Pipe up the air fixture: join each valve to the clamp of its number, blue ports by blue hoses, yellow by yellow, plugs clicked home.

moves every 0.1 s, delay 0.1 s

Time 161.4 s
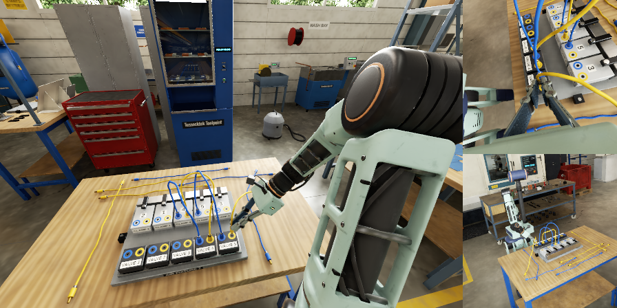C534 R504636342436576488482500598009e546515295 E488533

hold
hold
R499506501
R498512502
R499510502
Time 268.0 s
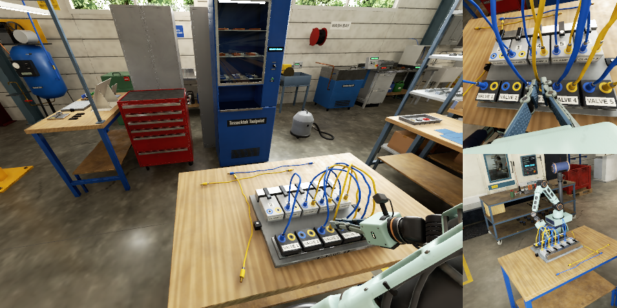C534 R595640346471573561590500543008e574519270 E488533

R500504500
hold
hold
R500505500
R500508500
R500509501
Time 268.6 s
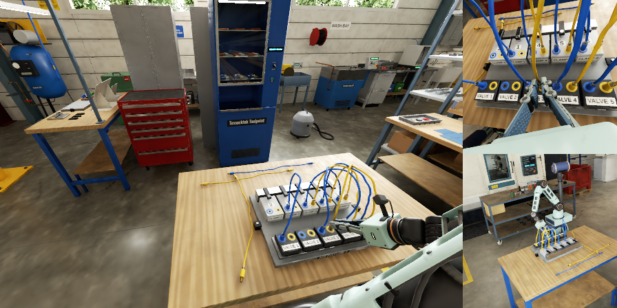C534 R595641346471573562590500543009e575520270 E488533

R500509501
R500511501
R500512501
hold
R500508501
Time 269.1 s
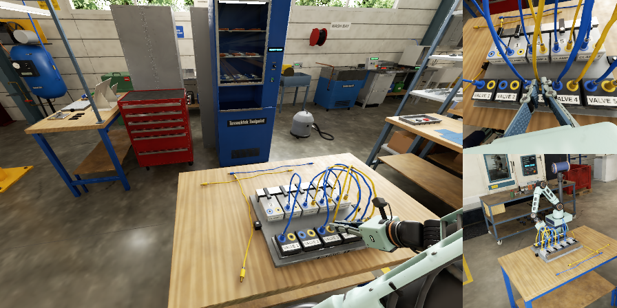C534 R595643346470572562590500543008e578521270 E488533

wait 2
R500505501
R500502501
R500500501
R500498501
hold
